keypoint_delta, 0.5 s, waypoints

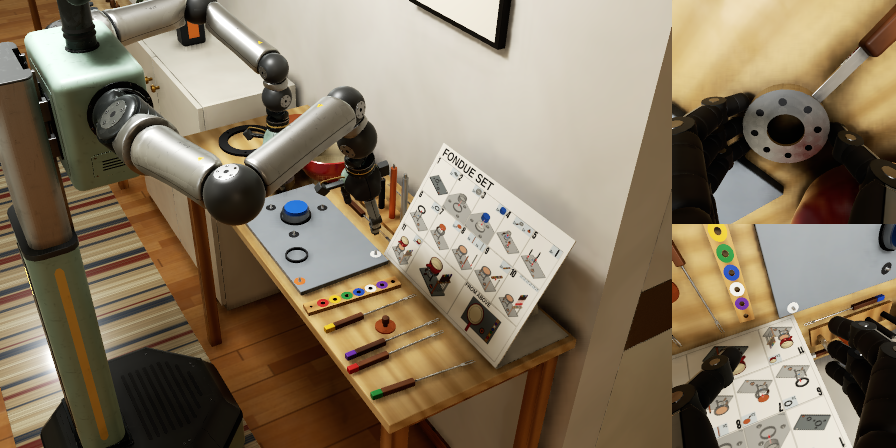R 57 934 1335, 10 94 33, -36 -27 89, 79, tips 0 -49 145, 23 47 147, 0 47 147, -23 47 146. L -159 1114 1757, -1 100 -4, 32 4 95, 73, tips 0 48 145, 23 -39 147, 0 -43 147, -23 -38 147. Base. Camera 1135, 0 59 81, 100 1 0

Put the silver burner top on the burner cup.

R500500500498499504502501496t500500500i500500500r500500500 L501489500493499482505501516t500475496i500515498m500517498r500514498 B500500500
